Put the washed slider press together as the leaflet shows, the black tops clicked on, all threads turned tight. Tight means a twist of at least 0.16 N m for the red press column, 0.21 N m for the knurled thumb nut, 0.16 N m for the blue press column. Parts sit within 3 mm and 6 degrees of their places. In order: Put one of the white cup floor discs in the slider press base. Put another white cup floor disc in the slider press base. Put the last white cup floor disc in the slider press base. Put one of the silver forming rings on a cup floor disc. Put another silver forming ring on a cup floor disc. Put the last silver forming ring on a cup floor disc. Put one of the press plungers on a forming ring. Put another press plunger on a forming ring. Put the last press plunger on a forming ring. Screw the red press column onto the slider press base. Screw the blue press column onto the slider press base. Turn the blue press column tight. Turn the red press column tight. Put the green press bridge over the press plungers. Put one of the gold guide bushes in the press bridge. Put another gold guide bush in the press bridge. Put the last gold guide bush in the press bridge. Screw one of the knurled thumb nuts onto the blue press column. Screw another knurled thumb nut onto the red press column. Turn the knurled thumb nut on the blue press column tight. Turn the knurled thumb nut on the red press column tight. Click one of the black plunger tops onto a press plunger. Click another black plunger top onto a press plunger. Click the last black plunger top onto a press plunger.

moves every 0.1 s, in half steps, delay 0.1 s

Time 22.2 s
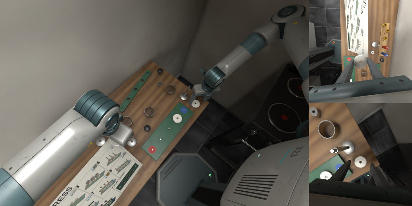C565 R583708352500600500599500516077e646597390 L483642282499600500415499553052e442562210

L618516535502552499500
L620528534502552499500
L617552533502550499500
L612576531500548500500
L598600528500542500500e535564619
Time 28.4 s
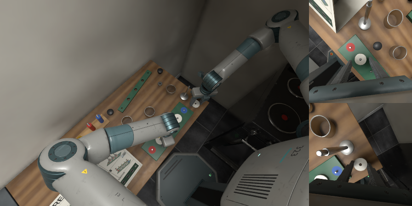C565 R583715352500600500599500516052e644602389 L526701295499600501468499595068e458602257

L459354497500522500500
R499494498 L449356496499528498500
R498478497 L432364496497536499500
R492458491e491474505 L420372494497542499500
R469440467 L411386495498548501500
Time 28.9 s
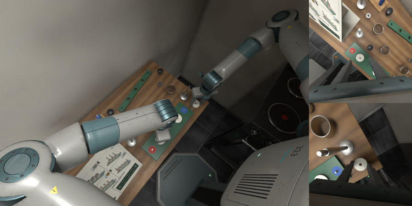C565 R583715352500600500599500516052e644602389 L518673295500600501482499598068e452579250

R443432443 L404400494500550500500
R418440416 L402414495500552500500e477442414
R403456404 L399426495500552500500e479456417
R397472396 L400432496500552500500e483464424
R395480393 L400436496500552500500e487474431
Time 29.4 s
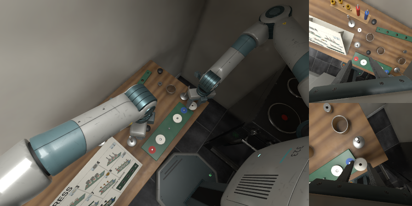C565 R572704342500600500599500516052e631599390 L500654295500600500515500599068e446565232

R394484391 L402440495500552500500e489480434
R394486391 L402446495501552502500
R394492391 L402456495501552502500
R398500395e356528441 L402472495501552502500
R417516415 L401500498499552503500
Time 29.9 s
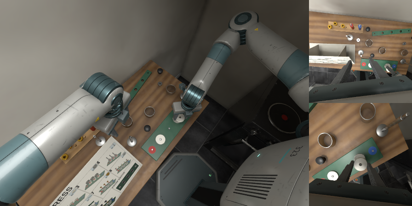C565 R551701322500600500599500516052e600604384 L481643294501600501548499588068e444561219

R441526440 L406532498498552501500
R468524466 L422572498498544501500
L442602500501534502500e490562494
L467606499501520502500e492560502
L483590499e495548508
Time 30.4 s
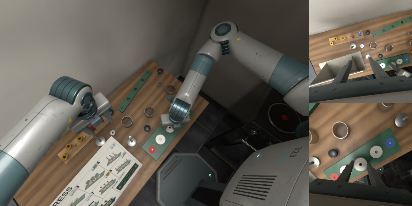C565 R539705310500600500599500516052e584609376 L463650294501600500573499568068e441568213

L495558499501504502500
hold
hold
hold
hold
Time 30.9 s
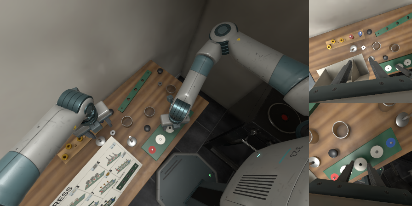C565 R539705310500600500599500516052e584610376 L461662294500600500576499565068e441574214

hold
hold
hold
R505500501 L505498501
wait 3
R503498501
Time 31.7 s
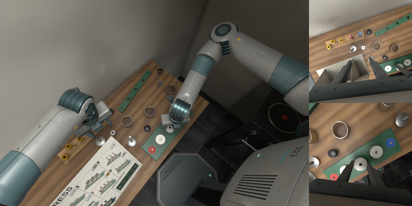C565 R540705310500600500599500516052e585610376 L461663294500600500576500565068e441574214

hold
R503498501
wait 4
R501508502
R501518502
R501526502
R501526502
R503524501
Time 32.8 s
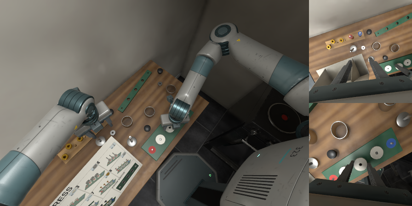C565 R539707311500600500599500516052e585611376 L461663294500600500576499565068e441574214

R502520499
R502514499
hold
hold
hold
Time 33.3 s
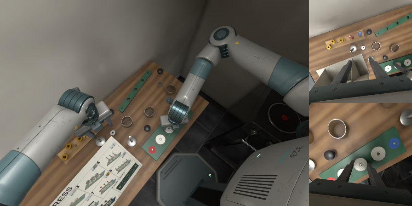C565 R539711311500600500599500516052e585614375 L461663294500600500576499565068e441574214

R503500501500500500516
hold
hold
hold
R503498498
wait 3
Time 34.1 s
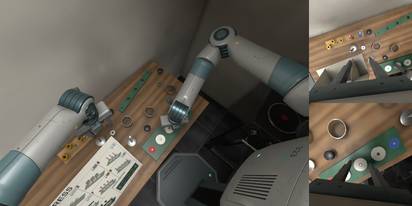C565 R539712311500600500599500516068e585614375 L461663294500600500576499565068e441574214

R502484499
R499468503500500500503
R486448515
R469436530500500500505
R444440550
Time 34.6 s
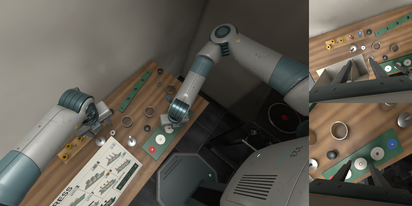C565 R538707312500600500599500516075e585611376 L461663294500600500576499565068e441574214

R425452566500500500504
R412466575
R406474581500500500503
R407486583e477476493
R411496581501500502500
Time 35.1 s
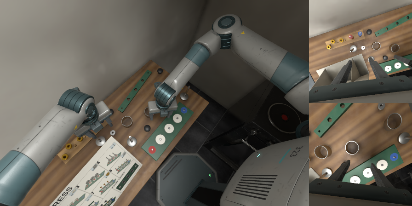C565 R523699325501600499599499516082e583603377 L461663294500600500576500565068e441574214

R432512561
R455522541
R478520522
R492512510
L504496500
